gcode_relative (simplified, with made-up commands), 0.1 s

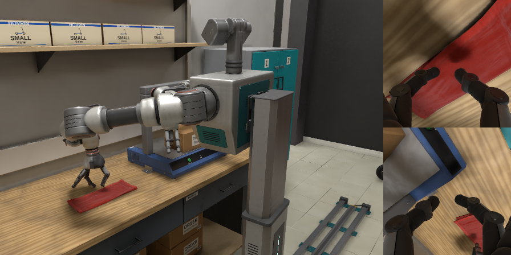R 427 -60 207, 20 -16 -97, -75 61 -26, 22, tips 0 -21 145, 23 102 129, 0 19 147, -23 101 131. L 597 255 56, -4 -6 -100, -77 -64 7, 21, tips 0 20 145, 23 -102 129, 0 -19 147, -23 -103 129. Base. Camera -530 1085 706, 56 -78 -27, -81 -58 0

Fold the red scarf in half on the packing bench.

T1 G91 G1 X0.0 Y0.0 Z0.0 A0.0 B0.0 C0.0 S21.8
T2 G91 G1 X0.5 Y-12.0 Z0.0 A0.2 B-0.4 C-3.6 S21.6
